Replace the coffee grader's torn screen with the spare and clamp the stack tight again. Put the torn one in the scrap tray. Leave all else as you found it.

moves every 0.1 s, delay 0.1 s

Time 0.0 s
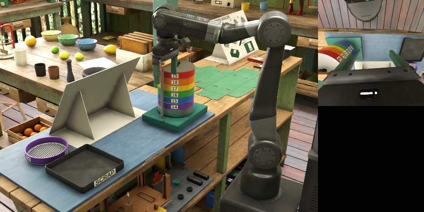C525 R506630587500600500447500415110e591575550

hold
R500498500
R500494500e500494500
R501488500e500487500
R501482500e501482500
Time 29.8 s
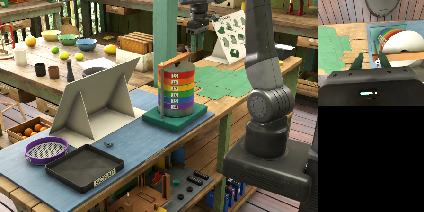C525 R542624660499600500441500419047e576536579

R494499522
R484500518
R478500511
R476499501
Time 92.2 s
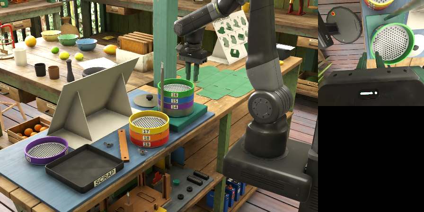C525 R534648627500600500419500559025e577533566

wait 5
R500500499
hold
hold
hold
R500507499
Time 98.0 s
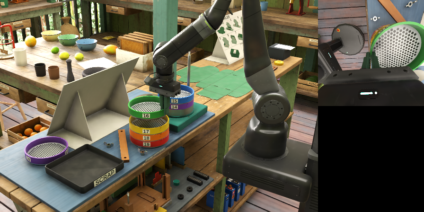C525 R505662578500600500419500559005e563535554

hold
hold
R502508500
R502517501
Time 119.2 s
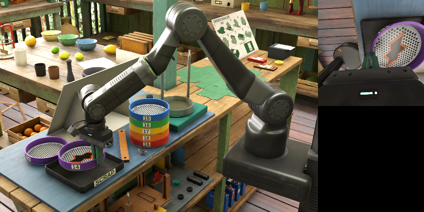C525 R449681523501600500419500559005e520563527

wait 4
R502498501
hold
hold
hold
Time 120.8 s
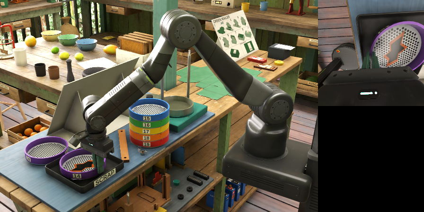C525 R449691523501600500419501559005e516568526

hold
hold
R501499500
hold
R501500500500500500513
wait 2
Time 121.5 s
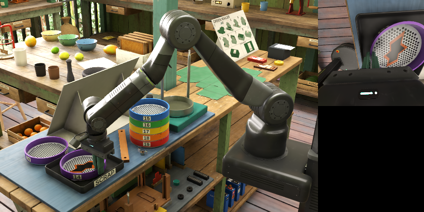C525 R449692523500600500419500559005e516569526

hold
hold
hold
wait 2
R501493500
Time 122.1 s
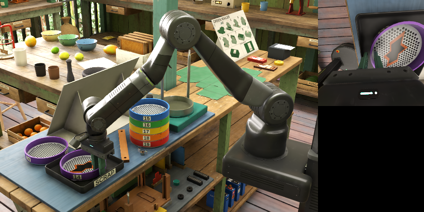C525 R449692523500600500419500559018e516569526

R501486500
R502481501
R500478502
R488478508
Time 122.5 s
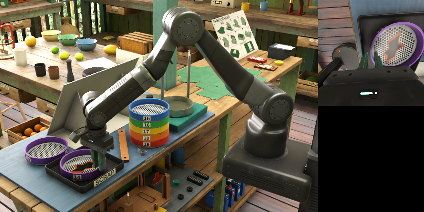C525 R449686524500600500419500559018e518566526

R475479516500500500508
R466481523
R461484527
R458488528
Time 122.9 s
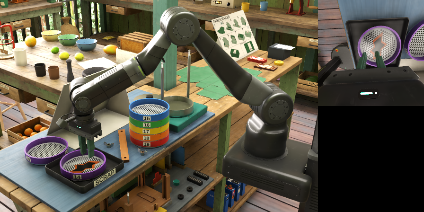C525 R437677531500600500419500559026e516567531

R458491527
R461495526
R465498524
R472502519
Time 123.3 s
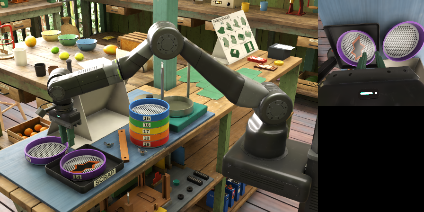C525 R418674543501600500419501559026e506579537

R479505514
R489509508
R498512502
R501509500
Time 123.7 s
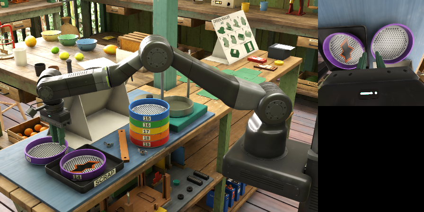C525 R410678548501600500419500559026e499591540

R502506500
hold
hold
hold
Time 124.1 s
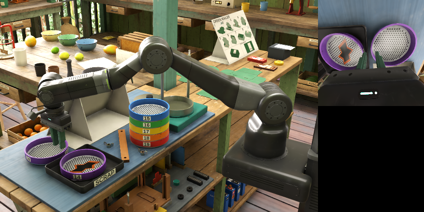C525 R410680548500600500419500559026e498592540

R501506500
R501514501
R501517501
R501515501
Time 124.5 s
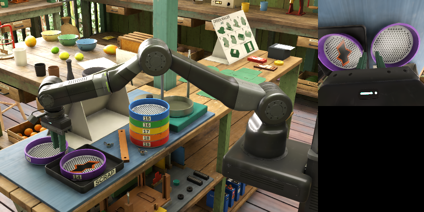C525 R410684548500600500419500559026e497594540

R501515500
R501514500
R501510501
R501512501500500500474
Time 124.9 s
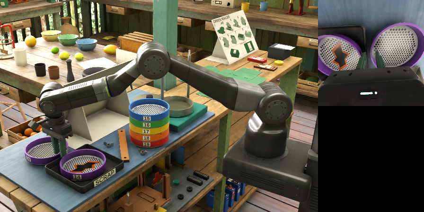C525 R410689548500600500419500559026e496597540

hold
hold
hold
hold
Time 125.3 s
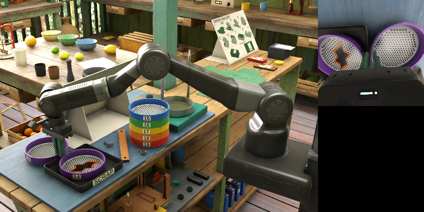C525 R410689548500600500419501559004e496598540

hold
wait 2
R501504501
R500497500
R497496502
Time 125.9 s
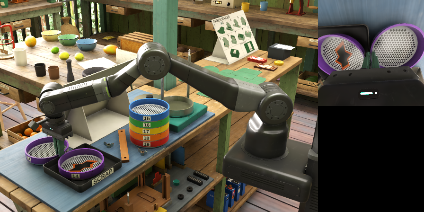C525 R410689548500600500419500559004e496597540

R494496505
R493497506
R493497505
hold
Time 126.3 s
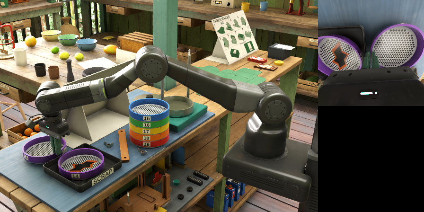C525 R407689550501600500419501559004e495600541

R500498501
R501498501500500501500
hold
hold
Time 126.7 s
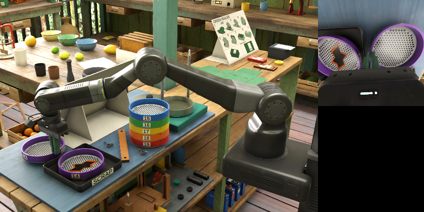C525 R406688550500600500419500559004e494601541

R501500500
R501502500500500500510
hold
hold
hold
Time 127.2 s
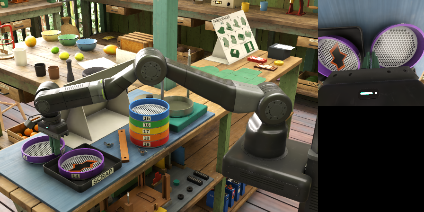C525 R406689550500600500419500559004e494602541

hold
hold
hold
R502503500
R502506500
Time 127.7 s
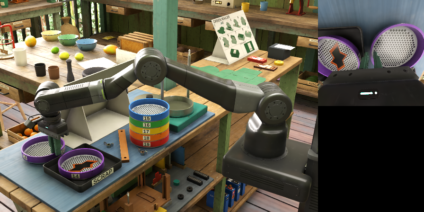C525 R406689550500600500419500559014e494602541

R501507500
R501506500
hold
hold
